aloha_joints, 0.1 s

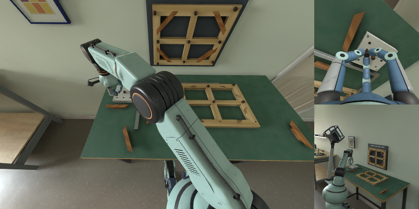R joints -46 47 46 -8 80 46, 453 463 79, 1 0 -100, 100 0 1, 10, tips 0 -13 146, 12 7 145, -12 6 145. Torso joints 183. Base. Camera 49 211 560, 55 1 -83, 1 -100 0
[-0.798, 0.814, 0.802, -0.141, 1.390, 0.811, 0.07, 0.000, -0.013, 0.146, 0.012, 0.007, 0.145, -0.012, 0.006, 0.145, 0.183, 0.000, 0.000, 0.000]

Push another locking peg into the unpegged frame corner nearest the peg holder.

[-0.768, 0.628, 1.119, -0.141, 1.259, 0.800, 0.00, 0.000, -0.002, 0.140, -0.002, -0.001, 0.137, 0.002, -0.002, 0.137, 0.183, 0.000, 0.000, 0.000]
